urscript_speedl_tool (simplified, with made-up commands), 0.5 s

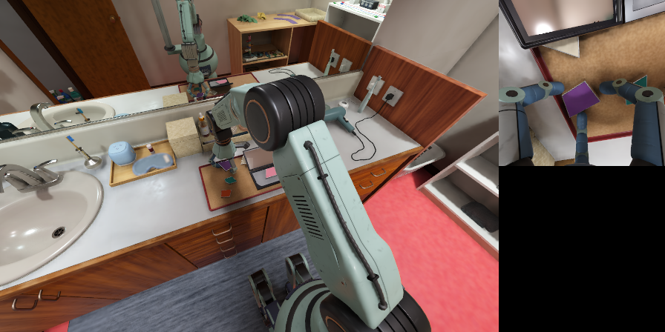R -98 624 491, 1 100 -1, -41 0 -91, 59, tips 0 -37 139, 32 19 139, -32 19 139. Base. Camera 638, 0 79 62, 100 0 0

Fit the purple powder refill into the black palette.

speedl(in_tool([0.000, 0.000, 0.006, 0.00, 0.00, 0.00]), a=5)
rq_move(173)
set_thumb([0.000, 0.016, -0.009])
set_index([-0.021, -0.011, -0.013])
set_middle([0.020, -0.011, -0.013])
set_base([0.000, 0.000, 0.000])
